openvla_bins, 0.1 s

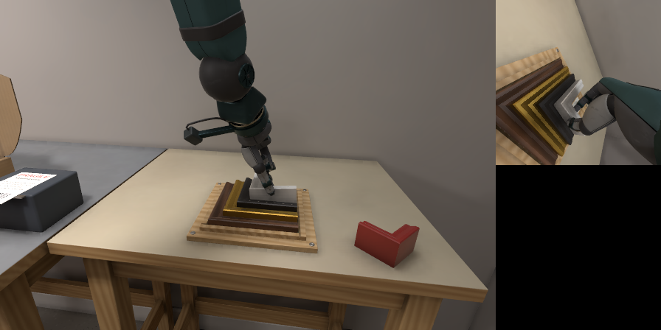R 43 40 537, 36 91 19, 11 -25 96, 8, tips 15 30 124, 16 62 126, 7 45 63. Camera 296, 2 -93 -36

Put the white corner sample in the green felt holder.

128 130 130 125 127 129 0 128 128 128 128 128 128 128 128 128
